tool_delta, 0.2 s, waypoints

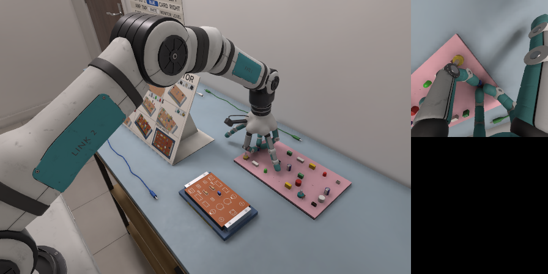R 136 587 679, 0 100 0, 78 0 62, 14, tips 0 -15 133, 113 -36 129, 9 12 133, -9 12 133, -111 -36 131. Base. Camera 1403, -4 61 79, 100 7 0

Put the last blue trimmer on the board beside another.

R500500500500500500495t500504500i500500500m498497500r502497500l498499498 B499501500
